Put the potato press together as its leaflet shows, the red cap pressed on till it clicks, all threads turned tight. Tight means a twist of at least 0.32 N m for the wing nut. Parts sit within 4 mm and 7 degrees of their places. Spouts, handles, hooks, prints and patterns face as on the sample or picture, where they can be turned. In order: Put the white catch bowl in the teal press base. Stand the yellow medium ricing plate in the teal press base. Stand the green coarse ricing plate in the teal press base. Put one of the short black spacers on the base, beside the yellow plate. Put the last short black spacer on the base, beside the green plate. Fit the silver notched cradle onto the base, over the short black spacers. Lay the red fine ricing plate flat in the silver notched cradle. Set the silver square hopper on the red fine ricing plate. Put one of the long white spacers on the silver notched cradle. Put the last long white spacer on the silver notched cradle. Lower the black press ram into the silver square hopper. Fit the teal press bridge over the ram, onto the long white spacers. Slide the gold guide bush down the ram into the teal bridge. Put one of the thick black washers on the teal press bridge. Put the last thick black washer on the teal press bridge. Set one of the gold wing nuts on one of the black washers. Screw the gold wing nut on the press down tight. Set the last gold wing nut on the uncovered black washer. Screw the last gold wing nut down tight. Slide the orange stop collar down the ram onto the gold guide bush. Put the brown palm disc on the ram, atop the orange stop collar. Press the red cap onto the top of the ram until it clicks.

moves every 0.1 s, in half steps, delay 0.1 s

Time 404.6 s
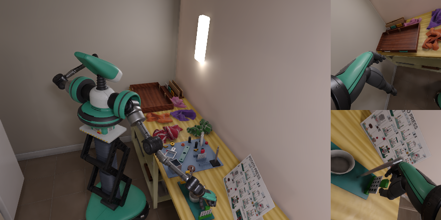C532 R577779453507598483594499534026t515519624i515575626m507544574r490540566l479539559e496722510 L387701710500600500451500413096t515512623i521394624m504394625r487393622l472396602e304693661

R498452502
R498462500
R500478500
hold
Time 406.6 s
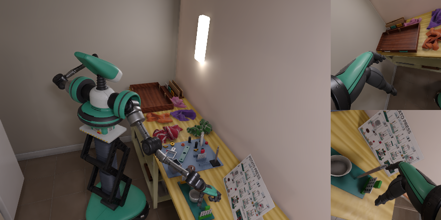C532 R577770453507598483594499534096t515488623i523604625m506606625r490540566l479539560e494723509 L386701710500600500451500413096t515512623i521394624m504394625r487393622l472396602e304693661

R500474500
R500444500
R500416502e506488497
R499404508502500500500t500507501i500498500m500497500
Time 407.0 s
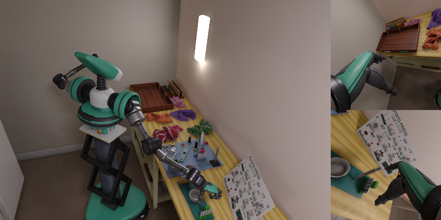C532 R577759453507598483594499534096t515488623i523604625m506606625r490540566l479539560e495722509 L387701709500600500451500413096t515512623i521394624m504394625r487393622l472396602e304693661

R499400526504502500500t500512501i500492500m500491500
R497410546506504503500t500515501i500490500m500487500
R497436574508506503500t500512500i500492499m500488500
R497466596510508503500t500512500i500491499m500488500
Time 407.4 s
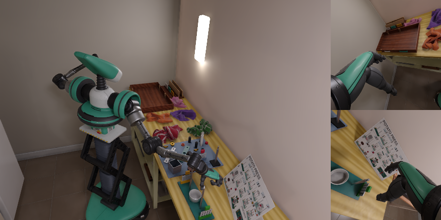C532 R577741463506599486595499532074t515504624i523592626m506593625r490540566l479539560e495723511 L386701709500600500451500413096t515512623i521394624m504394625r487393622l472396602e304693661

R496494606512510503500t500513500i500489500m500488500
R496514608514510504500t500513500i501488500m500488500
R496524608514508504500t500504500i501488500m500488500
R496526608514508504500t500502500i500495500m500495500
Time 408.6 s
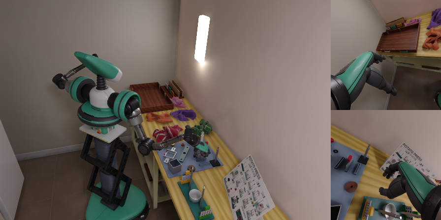C532 R573752532500599511599499511037t515521624i523573625m506573625r490540566l479539560e483751543 L386701710500600500451500413096t515512623i521394624m504394625r487393622l472396602e304693661

R494524606512508501500
R494524606512508501500
R494524606512510501500
R494524606512510499500
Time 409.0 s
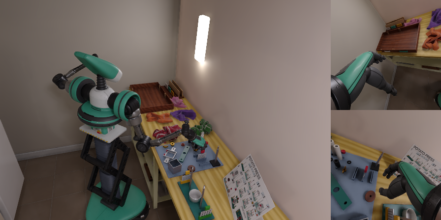C532 R572757556500598520600499504038t515520624i524573625m506574625r490540566l479539560e477755555 L386701710500600500451500413096t515512623i521394624m504394625r487393622l472396602e304693661

R494524606512508499500
R494526606512508499500
R494526606512510499500
R494524606512510499500e473506523
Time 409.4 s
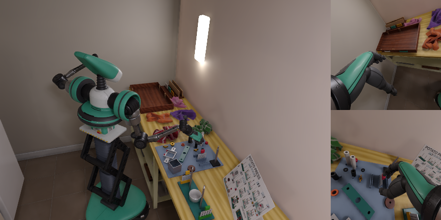C532 R571762579502596528600499497038t515520624i524573625m506574625r490540566l479539560e471757567 L386701710500600500451500413096t515512623i521394624m504394625r487393622l472396602e304693661

R494522606512508499500e481506488
R494524604512508499500e489504471
R496522604512510499500e499500472
R496524604512510499500e509500475
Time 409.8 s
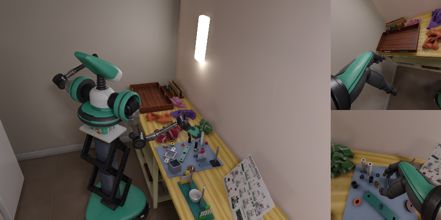C532 R570767599504594535600499491038t515520624i524573625m506574625r490540566l479539560e468758564 L386701710500600500451500413096t515512623i521394624m504394625r487393622l472396602e304693661

R494532602512508497500e515498478
R495540596512508499500e519496478
R495550574510506499500e521496476
R496554550508504499500e519496474
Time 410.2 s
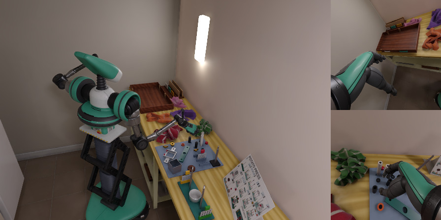C532 R568776622507590542599500484038t515520624i524573625m506574625r490540566l479539560e472757558 L386701710500600500451500413096t515512623i521394624m504394625r487393622l472396602e304693661

R499552526e515496474
R501542508502502500500e506496483
R500526500e499498492
hold
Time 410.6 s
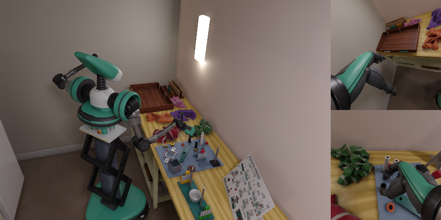C532 R568785626508590544598500482038t515520624i524573625m506574625r490540566l479539560e474756555 L387701710500600500451500413096t515512623i521394624m504394625r487393622l472396602e304693661

hold
hold
hold
R498520498e503500488
R498540496500500502500e504498484
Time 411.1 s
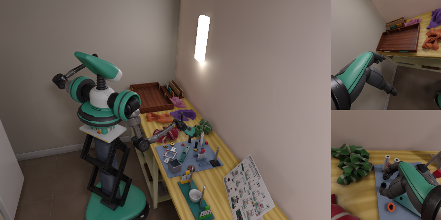C532 R568786625508590544598500482038t515520624i524573625m506574625r490540566l479539560e474756554 L386701710500600500451500413096t515512623i521394624m504394625r487393622l472396602e304693661

R498546496e506498485
R500536500e503498490
R500522500e500500496
R500506500e498500498
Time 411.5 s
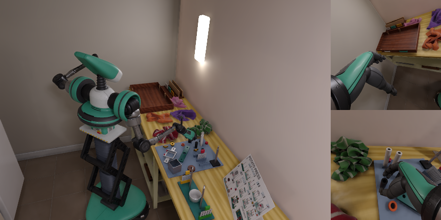C532 R568794625507590544598501482038t515520624i524573625m506574625r490540566l479539560e475756552 L387701710500600500451500413096t515512623i521394624m504394625r487393622l472396602e304693661

hold
Rt500503500i500498500m500498500
Rt500506500i500496500m500496500
Ri500496500m500496500
Rt500505500i500496500m500496500
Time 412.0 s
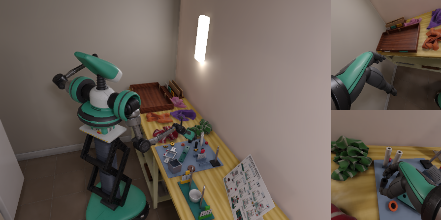C532 R568794625507590544598501482033t515523625i524571625m506572625r490540566l479539560e475756551 L386701710500600500451500413096t515512623i521394624m504394625r487393622l472396602e304693661

Rt500504500i500496500m500496500
Rt500504500i500496500m500496500
Rt500504500i500496500m500496500
Rt500504500i500496500m500496500
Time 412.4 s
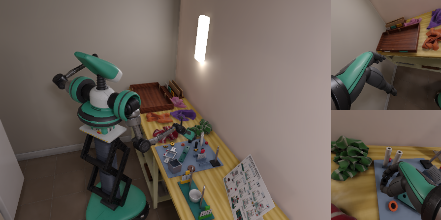C532 R568794625507590544598501482021t515529625i524566625m506566625r490540566l479539560e475756551 L386701710500600500451500413096t515512623i521394624m504394625r487393622l472396602e304693661

Rt500505500i500496500m500496500
Rt500500499i500495500m500495500
Rt500504499i500499500m500499500r500500499
Rt501509498i499498499m500498499r500500498l500500498
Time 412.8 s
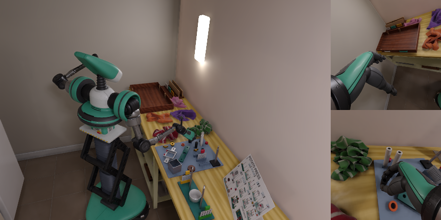C532 R568794625507590544598501482017t515531625i524563626m506563626r490540566l479539560e475756551 L386701710500600500451500413096t515512623i521394624m504394625r487393622l472396602e304693661

Rt501514496i499497498m500497498r500500497l501500497
Rt501512496i499495498r500500497
Ri499493499m500494498r500500497l501501497
Rt501510497i499493498r500500497
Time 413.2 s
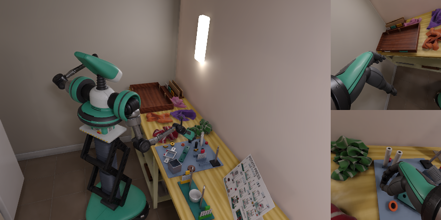C532 R568794625507590544598501482015t515533624i524564625m506563625r490540563l479539557e475756551 L386701710500600500451500413096t515512623i521394624m504394625r487393622l472396602e304693661

Rr500500497l500500498
Rr500500497l500500498
hold
R500496500t501511497r500501497l500501498
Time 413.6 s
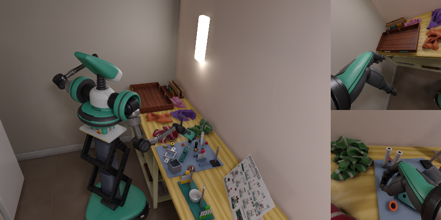C532 R568794625507590544598501482015t515533624i524563625m507562625r490540560l479540554e475756551 L386701710500600500451500413096t515512623i521394624m504394625r487393622l472396602e304693661

R500472498
R501446492
R498434464500498500500t501512497r499501499l500501499
R496438431500496500500
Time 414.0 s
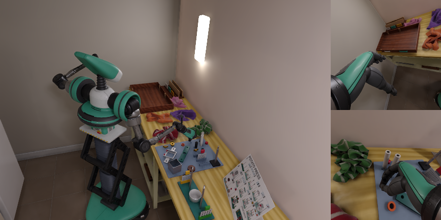C532 R568789624507590544598501482015t515533624i524563625m507562625r490541557l479541552e475756551 L387701710500600500451500413096t515512623i521394624m504394625r487393622l472396602e304693661

R495446407500494500500
R494454397500492500500r500502499l500501499e483480418
R492458394500492500500e479476417
R492458394500494500500e477472423
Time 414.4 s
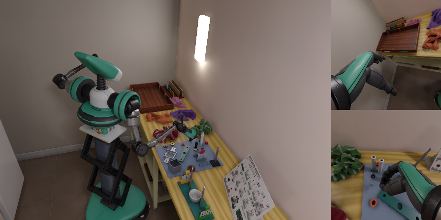C532 R566776604505590544599501487015t515533624i524563625m507562625r490542556l478542551e471752532 L386701709500600500451500413096t515512623i521394624m504394625r487393622l472396602e304693661

R492460394500494502500
R494460395500492500500
R494460395500492500500
R494460395500494500500
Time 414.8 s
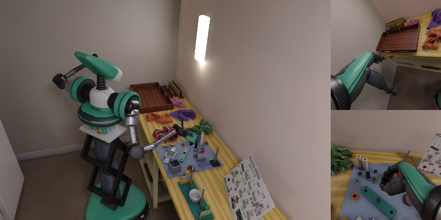C532 R564769584503590544600501491015t515533624i524563625m507562625r490543556l478542551e467747521 L386701710500600500451500413096t515512623i521394624m504394625r487393622l472396602e304693661

R492458394500494502500
R492460394500494502500
R492460394500494500500
R492460394500492500500
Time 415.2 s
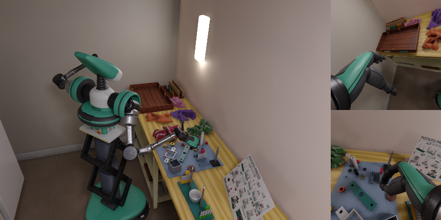C532 R563759558500589545600501497015t515533624i524563625m507562625r490543556l478542551e459739509 L386701710500600500451500413096t515512623i521394624m504394625r487393622l472396602e304693661

R494458395500492500500
R494460395500494500500
R492460394500494502500
R492460394500494502500
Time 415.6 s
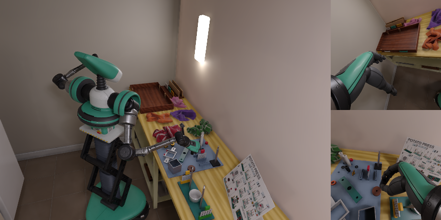C532 R561751536498589545600501502015t515533624i524563625m507562625r490543556l478542551e457733504 L386701710500600500451500413096t515512623i521394624m504394625r487393622l472396602e304693661

R494458397500494500500
R494460399500494500500
R494466409500494500500
R495474421500494500500e525494497
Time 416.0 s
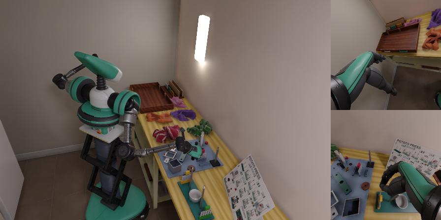C532 R559742513496589545600501507015t515533624i524563625m507562625r490543556l478542551e459727499 L386701710500600500451500413096t515512623i521394624m504394625r487393622l472396602e304693661

R495488439500496500500e524502503
R497498457i499495499m499494497e514498500
R499502478
hold
